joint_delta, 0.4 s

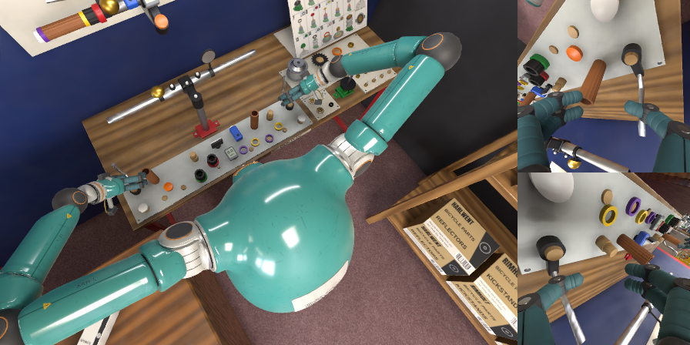R joints 5 124 -22 121 9 31 27, 392 -300 82, 31 69 -66, -37 73 58, 54, tips 0 -36 134, 12 35 135, -12 35 135. L joints 64 120 -64 131 -51 31 67, 390 311 102, 36 -49 -79, 59 78 -22, 54, tips 0 36 134, 12 -35 134, -12 -35 134. Torso joints 441. Base. Camera -67 134 932, 28 -21 -94, -54 -84 3

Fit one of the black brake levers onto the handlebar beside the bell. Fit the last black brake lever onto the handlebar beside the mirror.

R481580503531430425467501t500500499i500500500m500500499 L405513482514303403521501t500500500i500500500m500500500 B500500500
